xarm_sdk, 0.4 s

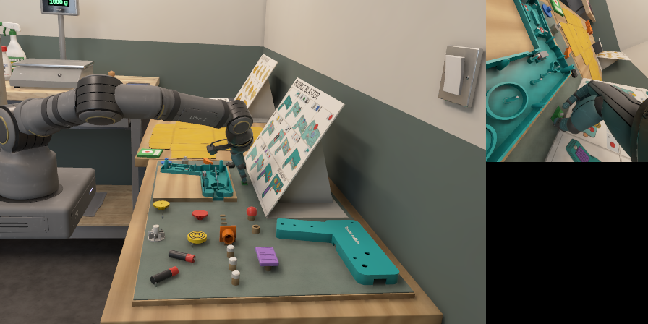R 581 90 32, 27 1 -96, -5 100 0, 12, tips 13 22 104, 13 57 106, 6 36 62. Base. Camera 451 -1063 442, 10 95 -30, 99 -9 5
arm.set_servo_cartesian([581.0, 90.0, 32.3, -179.8, 15.9, -177.3])
arm.set_gripper_position(130)
arm.move_thumb(12.8, 21.8, 104.4)
arm.move_index(12.8, 57.1, 105.6)
arm.move_middle(5.5, 36.4, 62.0)
base.move(0.0, 0.0, 0.0)

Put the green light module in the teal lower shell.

arm.set_servo_cartesian([581.0, 90.4, 26.9, -179.8, 15.9, -177.2])
arm.set_gripper_position(7)
arm.move_thumb(12.8, 29.3, 104.4)
arm.move_index(13.8, 46.8, 105.7)
arm.move_middle(5.5, 36.4, 61.7)
base.move(-0.2, -0.1, 0.0)
